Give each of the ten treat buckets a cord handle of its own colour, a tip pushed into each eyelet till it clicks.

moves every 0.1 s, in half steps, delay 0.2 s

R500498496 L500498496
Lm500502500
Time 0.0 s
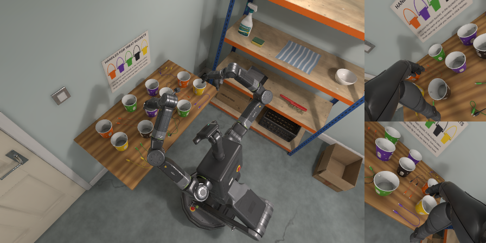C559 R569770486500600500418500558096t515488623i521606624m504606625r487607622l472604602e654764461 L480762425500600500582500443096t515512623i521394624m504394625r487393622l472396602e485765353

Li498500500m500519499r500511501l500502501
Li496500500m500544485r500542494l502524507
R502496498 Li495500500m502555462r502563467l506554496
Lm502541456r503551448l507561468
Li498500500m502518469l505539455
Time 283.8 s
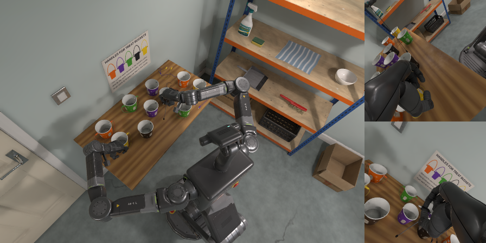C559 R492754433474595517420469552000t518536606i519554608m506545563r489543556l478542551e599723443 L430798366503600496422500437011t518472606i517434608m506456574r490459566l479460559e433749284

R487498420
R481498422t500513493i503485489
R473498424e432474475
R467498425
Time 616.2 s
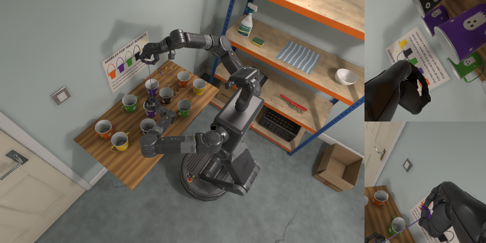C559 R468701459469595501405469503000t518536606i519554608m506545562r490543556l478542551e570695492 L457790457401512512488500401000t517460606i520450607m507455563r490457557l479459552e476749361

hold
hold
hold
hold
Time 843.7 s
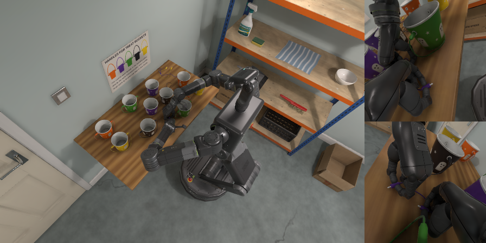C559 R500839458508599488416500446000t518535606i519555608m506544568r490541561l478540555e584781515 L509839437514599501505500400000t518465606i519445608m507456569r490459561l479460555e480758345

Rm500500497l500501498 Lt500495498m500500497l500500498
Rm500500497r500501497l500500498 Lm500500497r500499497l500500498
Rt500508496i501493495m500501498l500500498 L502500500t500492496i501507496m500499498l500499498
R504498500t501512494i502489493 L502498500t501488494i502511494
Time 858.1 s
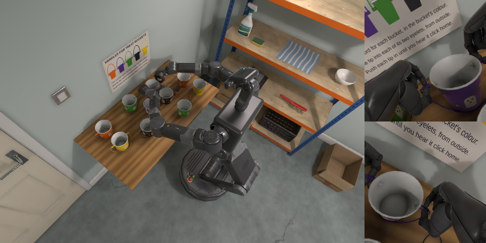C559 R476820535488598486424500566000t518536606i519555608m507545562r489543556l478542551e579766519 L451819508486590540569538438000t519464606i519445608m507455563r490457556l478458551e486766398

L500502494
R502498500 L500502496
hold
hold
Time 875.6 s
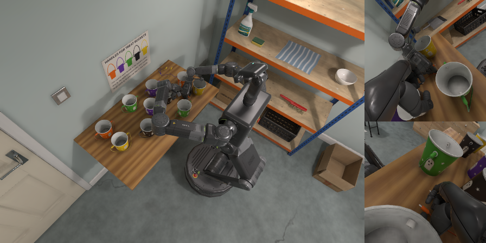C559 R538839511518598497452506413011t518528607i517566608m507544574r490540566l479539560e614778534 L512798480504600497440500420011t517471606i517434608m506457574r490460566l479460559e489740387

R502498498
hold
hold
R502498502
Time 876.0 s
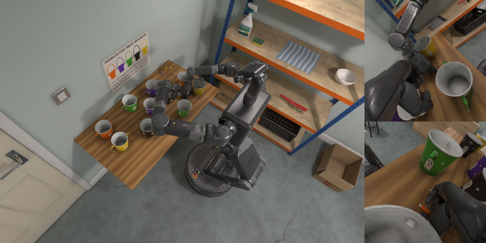C559 R538839511518598497452506413011t518528607i517566608m507544574r490540566l479539560e614778534 L512798480504600497440500420011t517471606i517434608m506457574r490460566l479460559e489740387

R504498502
hold
hold
hold
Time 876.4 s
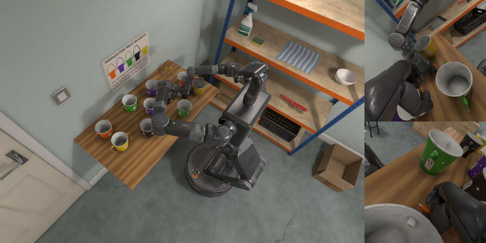C559 R538839512518598497452507413011t518528607i517566608m507544574r490540566l479539560e614778534 L512798480504600497440500420011t517471606i517434608m506457574r490460566l479460559e489740387

Rt500504500i500496500
Rt500505500i501495500
Ri501495500
Ri501495500
Rt500501500i500495500
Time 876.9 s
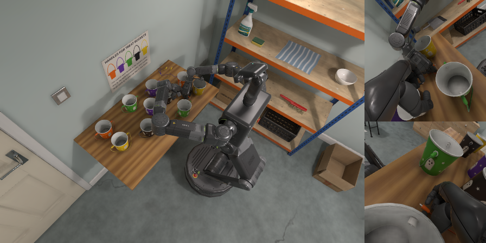C559 R538839512518598497452506413006t518532607i518562608m507544574r490540566l479539560e614778535 L512798480504600497440500420011t517471606i517434608m506457574r490460566l479460559e489741387

Rt500502500i500495500
Rt500503500i500495500
Rt500503500i501495500
Rt500500499i500499499
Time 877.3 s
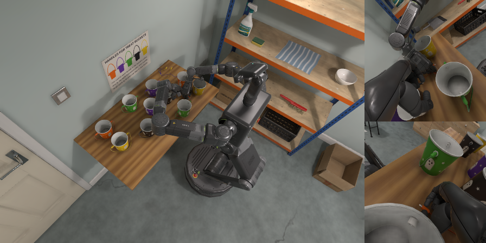C559 R538839512518598497452506413001t518534607i518556608m507544574r490540566l479539560e614778535 L512798480504600497440500420011t517471606i517434608m506457574r490460566l479460559e489740387

Rt501502497i501497497m500500497r500500497l500500497
hold
Rt501505498i501496498m500500497
Rt500504499m500500497r500500497l501501498
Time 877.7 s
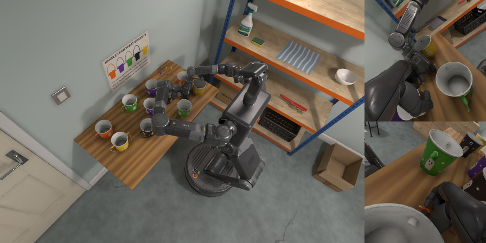C559 R538839512518598497452507413000t518534606i519555607m507544572r490540565l479539558e614778535 L512798480504600497440500420011t517471606i517434608m506457574r490460566l479460559e489741387

Rm500500497l501501498
Rm500500497r500500497l501501498
Rm500500497r500501497l500500498
Rt501508496i501492496m500500497l500500498
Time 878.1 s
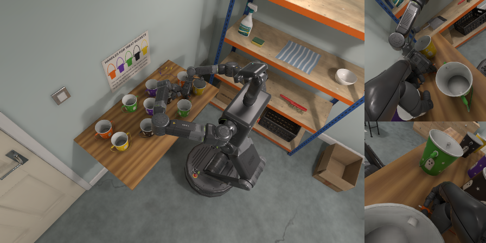C559 R538839512518598497452506413000t518535606i519555608m507544568r490540561l479540555e614778535 L512798480504600497440500420011t517471606i517434608m506457574r490460566l479460559e489741387

R500494500t501513494i502488493
R500488500t502514493i503487492m500501498r500501498l500501498
R500482498t502514492m500501498
R498474498i503486491r500501498l500501498
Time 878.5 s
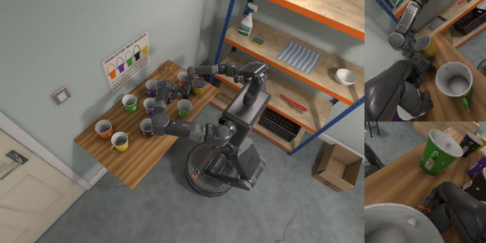C559 R538839512518598497452506413000t518536606i519554608m507544565r490541558l478541553e614777535 L512798480504600497440500420011t517471606i517434608m506457574r490460566l479460559e489740387

R496464498
R492452500500502500500m500500499r500501499
R486444502500504500500
R478438506500506500500
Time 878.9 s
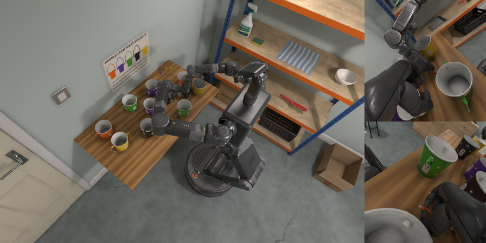C559 R538833512518598497452506413000t518536606i519554608m507545563r490542557l478542551e614776535 L512798480504600497440500420011t517471606i517434608m506457574r490460566l479460559e489741387

R470432509500508502500
R462434513500514504500
R458438517500518506500
R456444521502522508500e486472504
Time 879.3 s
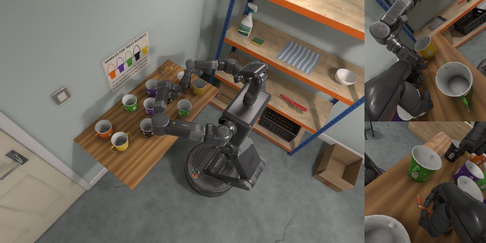C559 R532820514516599496446506416000t518536606i519554608m507545563r490542556l478542551e610770536 L512798480504600497440500420011t517471606i517434608m506457574r490460566l479460559e489740387

R458450523502526510500
R462460525500532512500
R464466525500536512500
R466472525500536512500
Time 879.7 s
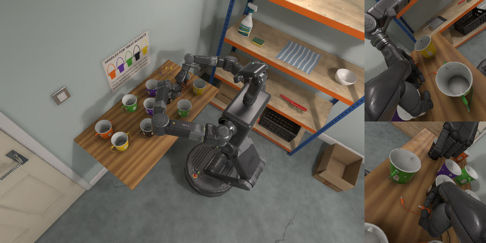C559 R524811517511599495434503425000t518536606i519554608m507545563r490542556l478542551e609767537 L512798480504600497440500420011t517471606i517434608m506457574r490460566l479460559e489741387

R466472523500536514500
R468474523500538514500
R470474519502538514500
R474476518502538512500
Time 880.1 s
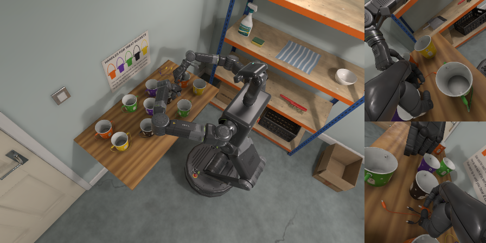C559 R515805523499600493416496446000t518536606i519554608m507545563r490542556l478542551e611765538 L512798480504600497440500420011t517471606i517434608m506457574r490460566l479460559e489741387

R476474514502538512500e516488508
R482474514500538514500e518486510
R484472512500538514500
R486472510500536514500
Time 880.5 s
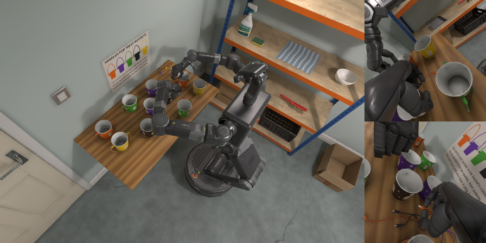C559 R510801526491599495406490467000t518536606i519554608m507545563r490542556l478542551e613764539 L512798480504600497440500420011t517471606i517434608m506457574r490460566l479460559e489741387

R486472510502536512500
R488470508500532512500
R490468504500528510500
R494466504500522508500
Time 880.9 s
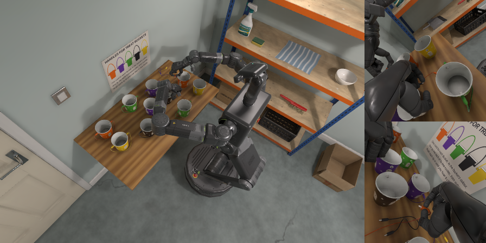C559 R507796529481598499402481491000t518536606i519554608m507545563r490542556l478542551e616762541 L512798480504600497440500420011t517471606i517434608m506457574r490460566l479460559e489741387

R496464502502518506500
R498462500502516504500
R500460498500512504500
R502462498500510504500
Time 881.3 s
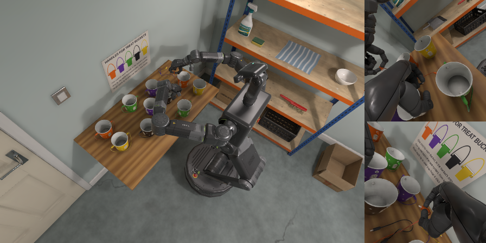C559 R505790530476597503403476505000t518536606i519554608m507545563r490542556l478542551e617761541 L512798480504600497440500420011t517471606i517434608m506457574r490460566l479460559e489741387

R502464498500510504500
R502462498500510504500
R500460498500510504500
R502460498500510502500
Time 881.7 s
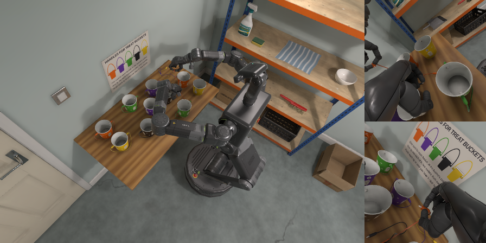C559 R505782530474596504404474513000t518536606i519554608m507545563r490542556l478542551e616759542 L512798480504600497440500420011t517471606i517434608m506457574r490460566l479460559e489741387

R502462498500510502500
R502462498502510504500
R500462498502510504500
R500462498500510504500
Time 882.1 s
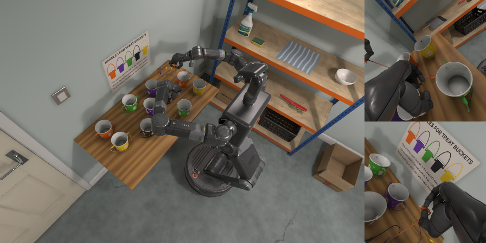C559 R505775531472596506406472519000t518536606i519554608m507545563r490542556l478542551e616756542 L512798480504600497440500420011t517471606i517434608m506457574r490460566l479460559e489741387

R500464498500508502500e492480500
R502466496500506502500
R502470496500506502500
R502472498
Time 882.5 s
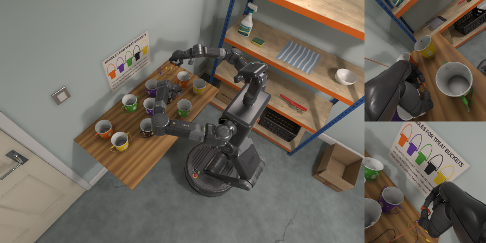C559 R505768531471595508408470525000t518536606i519554608m507545563r490542556l478542551e614754542 L512798480504600497440500420011t517471606i517434608m506457574r490460566l479460559e489741387

R502474500t502514493i503486490r500501499
R502474500
R500474498
R500474498
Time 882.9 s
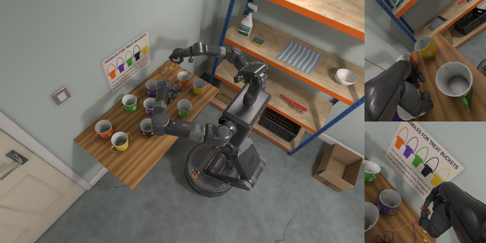C559 R505763531470595509409469527000t518536606i519554608m507545563r490543556l478542551e613750542 L512798480504600497440500420011t517471606i517434608m506457574r490460566l479460559e489741387

R502476498
R502476498
R502476498
R502476498
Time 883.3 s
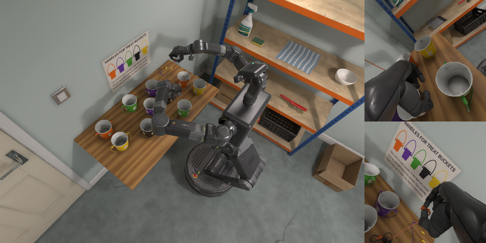C559 R505759531470595509409469527000t518536606i519554608m507545563r490543556l478542551e612749542 L512798480504600497440500420011t517471606i517434608m506457574r490460566l479460559e489741387

R502478498
R502480498
R500482498
R500486498
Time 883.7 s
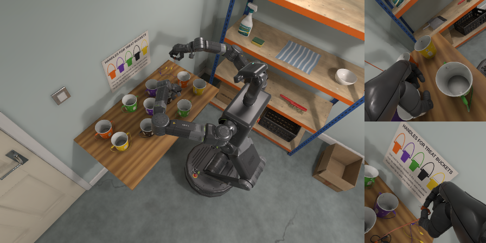C559 R505754531470595509409469527000t518536606i519554608m507545563r490543556l478542551e612746542 L512798480504600497440500420011t517471606i517434608m506457574r490460566l479460559e489740387

R502490498
R502494498
hold
hold
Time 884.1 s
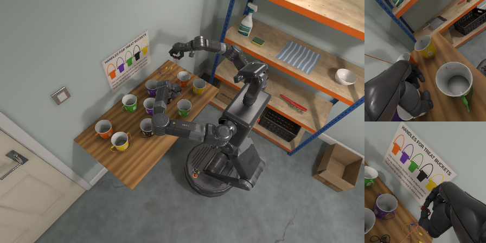C559 R505752531470595509409469527000t518536606i519554608m507545563r490543556l478542551e611746541 L512798480504600497440500420011t517471606i517434608m506457574r490460566l479460559e489740387

hold
hold
hold
hold
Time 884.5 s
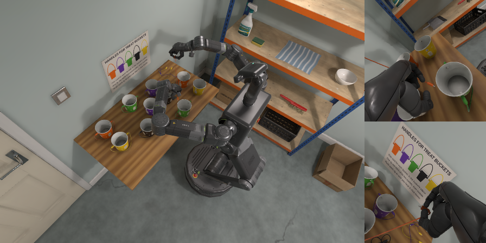C559 R505752531470595509409469527000t518536606i519554608m507545563r490543556l478542551e611745541 L512798480504600497440500420011t517471606i517434608m506457574r490460566l479460559e489740387

hold
hold
hold
hold
